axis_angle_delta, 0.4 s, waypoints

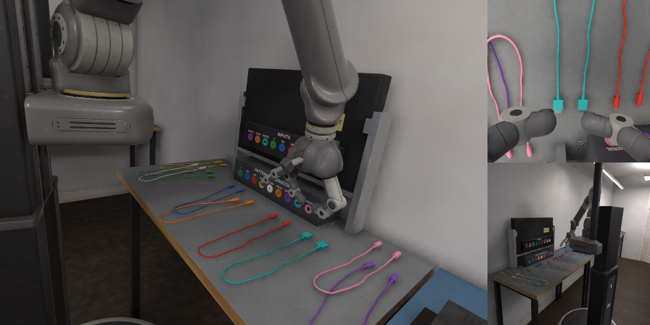R 494 -203 135, 16 13 -98, -20 98 10, 23, tips 0 -24 158, 30 125 157, 0 22 160, -30 125 157. Base. Camera 93 -637 391, 43 85 -28, 90 -42 11

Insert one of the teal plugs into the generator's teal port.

position: 5.1 5.7 -7.7; rotation: 0.48 -0.69 0.55 4.9; gripper: 2.3; thumb: 0.0 0.1 0.0; index: 0.0 0.0 0.1; middle: 0.0 -0.1 0.0; ring: 0.0 0.0 0.1
base: 0.0 0.0 0.0
